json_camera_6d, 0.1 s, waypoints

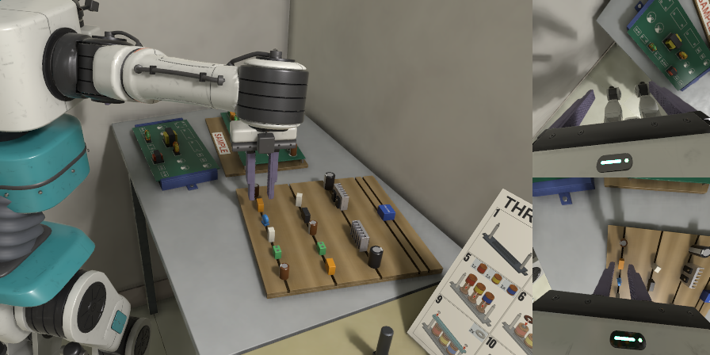R -12 34 1030, -3 84 54, 98 -7 16, 31. L -448 -200 1151, -4 84 54, 97 15 -17, 128. Base. Camera 643, 3 -84 -54
{"right": {"position": [-0.012, 0.034, 1.030], "rotation": [-0.174, -0.536, 0.826, 0.984, -0.066, 0.164], "gripper": 0.031}, "left": {"position": [-0.448, -0.200, 1.151], "rotation": [0.229, -0.520, 0.823, 0.973, 0.153, -0.174], "gripper": 0.128}, "base": [0.000, 0.000, 0.000]}

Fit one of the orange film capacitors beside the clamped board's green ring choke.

{"right": {"position": [-0.014, 0.052, 1.043], "rotation": [-0.182, -0.538, 0.823, 0.983, -0.072, 0.170], "gripper": 0.031}, "left": {"position": [-0.448, -0.200, 1.152], "rotation": [0.225, -0.521, 0.824, 0.974, 0.146, -0.173], "gripper": 0.128}, "base": [0.000, 0.000, 0.001]}
